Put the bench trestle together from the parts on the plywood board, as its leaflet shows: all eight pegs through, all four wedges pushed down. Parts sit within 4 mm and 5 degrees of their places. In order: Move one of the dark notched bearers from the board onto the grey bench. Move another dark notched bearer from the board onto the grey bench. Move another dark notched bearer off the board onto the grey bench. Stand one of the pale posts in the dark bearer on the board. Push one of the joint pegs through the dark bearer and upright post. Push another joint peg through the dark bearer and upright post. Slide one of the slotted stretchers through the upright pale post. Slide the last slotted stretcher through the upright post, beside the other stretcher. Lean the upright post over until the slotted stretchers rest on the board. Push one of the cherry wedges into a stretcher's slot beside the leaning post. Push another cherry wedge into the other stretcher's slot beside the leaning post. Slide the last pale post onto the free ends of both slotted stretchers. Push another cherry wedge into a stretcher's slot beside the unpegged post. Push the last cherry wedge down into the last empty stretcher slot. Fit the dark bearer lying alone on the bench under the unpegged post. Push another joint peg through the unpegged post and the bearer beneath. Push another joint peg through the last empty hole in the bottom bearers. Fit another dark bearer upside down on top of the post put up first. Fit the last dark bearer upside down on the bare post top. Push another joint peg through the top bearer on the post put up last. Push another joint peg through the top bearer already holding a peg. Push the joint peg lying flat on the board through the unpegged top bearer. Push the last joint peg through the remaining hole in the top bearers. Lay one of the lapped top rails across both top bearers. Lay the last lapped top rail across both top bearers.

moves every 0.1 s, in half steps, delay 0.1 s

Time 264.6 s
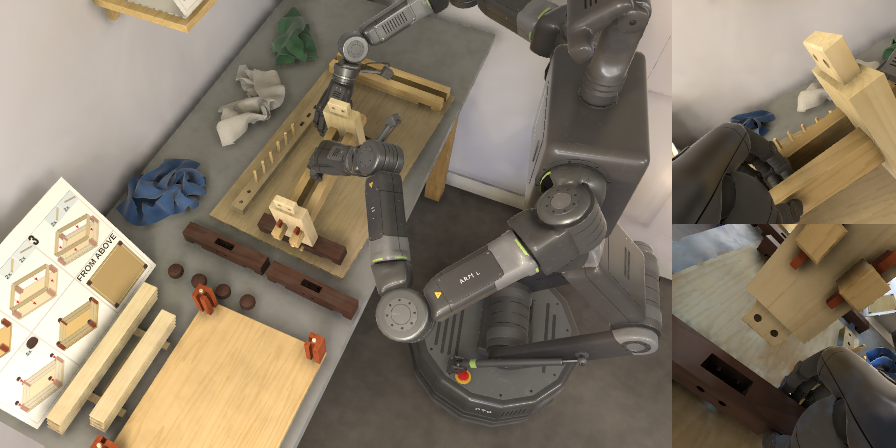C556 R492792518497600502456500410030t515524624i520569625m504569625r488568622l472567609e569716566 L490764466492596528587520455015t516469624i521439626m504438626r487438621l473443608e524747366

R488510473493496486500
R486508471493496488500
R486504467 Lm500506497r501503499
R486502467e474502474
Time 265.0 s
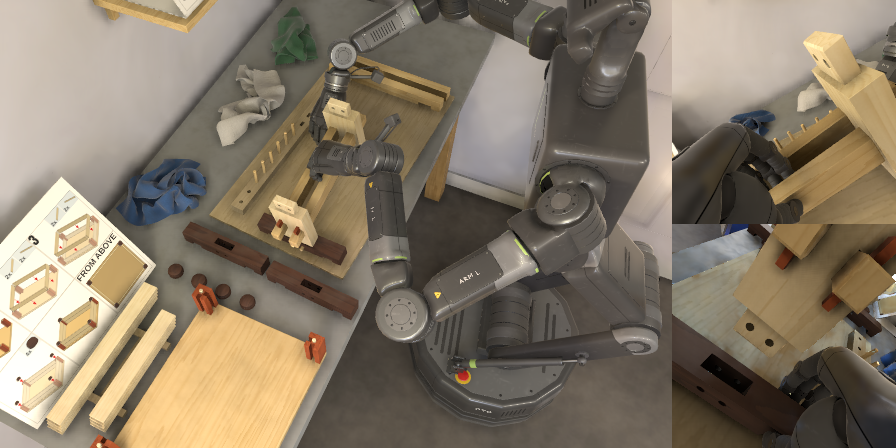C556 R490794512505600498458500409030t515524624i520569625m504569625r488568622l472567609e564720560 L490764466492596528587520455015t516469624i521439626m504439625r487438621l473443608e524747366

R486498467
R486498471
R491500479
R495500486
